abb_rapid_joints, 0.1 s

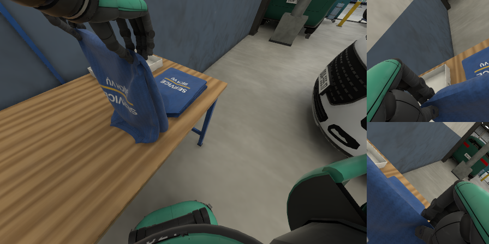R joints 146 10 -102 107 -97 104 -64, 459 8 323, 29 -17 -94, 82 -47 33, 1, tips 19 35 124, 21 53 126, 2 49 126, -13 47 122, -28 49 109. L joints 75 34 -27 95 64 -81 1, 619 145 324, 27 -19 -94, -76 56 -33, 3, tips 14 -34 124, 22 -52 126, 3 -52 126, -13 -49 122, -28 -49 110. Torso joints 206. Base. Head -15 42. Camera 153 -22 447, 59 -19 -78, -26 -97 4
T_ROB_R: MoveAbsJ [145.6,10.4,-102.1,106.7,-96.9,103.7,-64.2], vmax, fine, tool0;
T_ROB_R: g_MoveTo 1.0;
T_ROB_R: Set_thumb [18.6,35.2,123.7];
T_ROB_R: Set_index [21.3,53.1,126.4];
T_ROB_R: Set_middle [2.4,49.4,126.3];
T_ROB_R: Set_ring [-12.6,47.2,121.9];
T_ROB_R: Set_little [-27.6,48.8,109.3];
T_ROB_L: MoveAbsJ [75.4,34.4,-26.8,94.9,64.1,-80.9,0.9], vmax, fine, tool0;
T_ROB_L: g_MoveTo 3.0;
T_ROB_L: Set_thumb [14.2,-33.7,124.2];
T_ROB_L: Set_index [21.9,-51.5,126.0];
T_ROB_L: Set_middle [3.2,-51.8,126.4];
T_ROB_L: Set_ring [-12.8,-48.6,122.1];
T_ROB_L: Set_little [-27.8,-48.8,109.5];
Set_torso [205.8];
Set_base [0.0,0.0,0.0];
Set_head [-15.0,42.1];

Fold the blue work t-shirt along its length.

T_ROB_R: MoveAbsJ [144.2,13.3,-103.8,108.2,-98.9,101.6,-64.7], vmax, fine, tool0;
T_ROB_R: g_MoveTo 0.0;
T_ROB_R: Set_thumb [21.5,75.8,101.5];
T_ROB_R: Set_index [18.1,24.4,111.4];
T_ROB_R: Set_middle [5.8,34.9,117.9];
T_ROB_R: Set_ring [-12.4,46.4,121.3];
T_ROB_R: Set_little [-27.5,48.7,109.3];
T_ROB_L: MoveAbsJ [75.7,32.1,-28.7,92.4,62.2,-79.2,0.7], vmax, fine, tool0;
T_ROB_L: g_MoveTo 0.0;
T_ROB_L: Set_thumb [20.7,-76.8,100.3];
T_ROB_L: Set_index [17.6,-23.5,111.3];
T_ROB_L: Set_middle [5.2,-37.2,118.4];
T_ROB_L: Set_ring [-12.4,-47.3,121.1];
T_ROB_L: Set_little [-27.8,-49.6,109.5];
Set_base [0.0,0.1,0.0];
